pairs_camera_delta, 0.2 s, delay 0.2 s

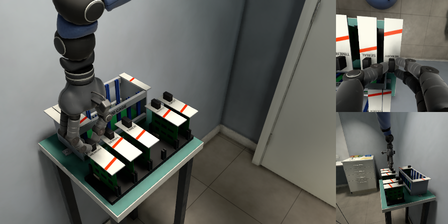R -199 69 718, -6 79 60, -66 42 -62, 13, tips 0 -19 177, 15 16 178, -15 16 178. Camera 652, 4 -78 -62

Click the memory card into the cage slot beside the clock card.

position x=+0 y=-3 z=-2 grip=-13 thumb thumb_x=+0 thumb_y=+22 thumb_z=-9 index index_x=+0 index_y=-16 index_z=-6 middle middle_x=+0 middle_y=-15 middle_z=-6
